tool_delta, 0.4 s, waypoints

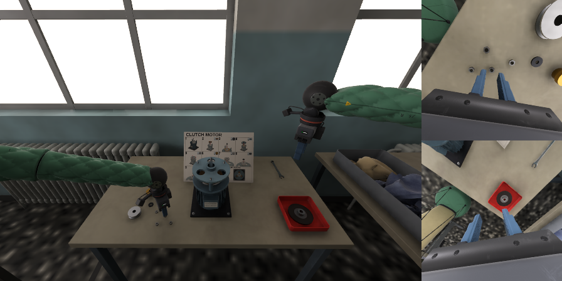R 328 337 481, 0 100 0, 64 0 77, 46. L -221 666 477, 0 100 0, -51 0 86, 26. Base. Head 0 30. Camera 709, 0 51 86, 100 0 0

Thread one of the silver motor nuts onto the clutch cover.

R499500500 L499499529499500500500 B500500500 E499500
